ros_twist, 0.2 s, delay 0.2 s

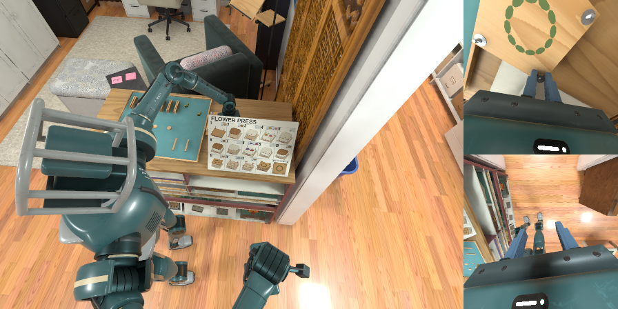R 421 -245 1243, 0 0 -100, -1 -100 0, 58. L 441 496 929, -1 -1 -100, 99 11 -1, 16. Base. Camera 330 -289 1952, 9 51 -85, 99 -15 1

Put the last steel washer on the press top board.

right_twist: {linear: {x: 0.000, y: 0.000, z: 0.000}, angular: {x: 0.00, y: 0.00, z: 0.00}}
right_gripper: {position: 0.058}
left_twist: {linear: {x: 0.000, y: 0.000, z: -0.011}, angular: {x: 0.00, y: 0.00, z: 0.00}}
left_gripper: {position: 0.031}
cmd_vel: {linear: {x: 0.000, y: 0.000}, angular: {z: 0.00}}
